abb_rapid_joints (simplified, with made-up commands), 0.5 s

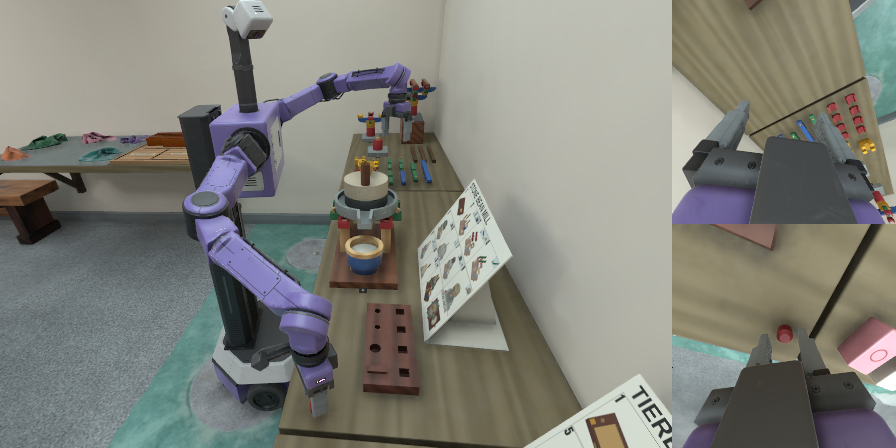R joints 123 104 48 58 -63 -92 -37, 271 -776 815, -1 0 -100, 37 -93 0, 40. L joints 113 26 82 74 -30 -119 -52, 579 117 1082, 0 0 -100, -64 77 0, 94. Torso joints 725. Base. Camera 325 -1219 1434, 1 88 -47, 100 -3 -4
T_ROB_R: MoveAbsJ [122.5,103.6,47.7,58.0,-62.9,-92.1,-37.4], v10, fine, tool0;
T_ROB_R: g_MoveTo 40.0;
T_ROB_L: MoveAbsJ [113.0,25.8,81.6,74.4,-30.5,-119.4,-51.5], v10, fine, tool0;
T_ROB_L: g_MoveTo 93.8;
Set_torso [724.9];
Set_base [0.0,0.0,0.0];

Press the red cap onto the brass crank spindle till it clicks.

T_ROB_R: MoveAbsJ [122.5,102.0,42.5,56.4,-61.0,-87.1,-40.0], v50, fine, tool0;
